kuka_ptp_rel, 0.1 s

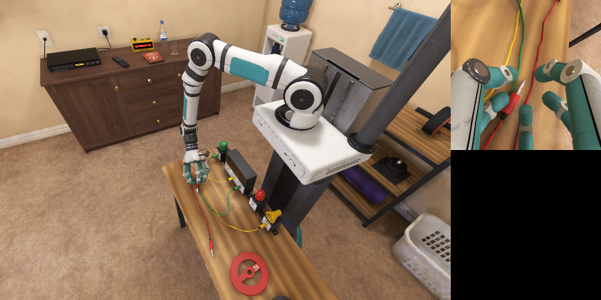R joints 49 78 94 45 56 -64, 382 -148 62, 11 76 -64, 91 -33 -24, 42, tips 0 -29 147, 28 -9 146, 17 23 146, -17 23 147, -28 -9 147. Torso joints 845. Base. Camera 555 425 931, -32 -60 -73, -91 41 6

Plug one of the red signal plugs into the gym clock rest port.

PTP_REL {A1 0.56, A2 0.09, A3 0.34, A4 1.40, A5 -0.51, A6 -0.57}
GRIP(42.5)
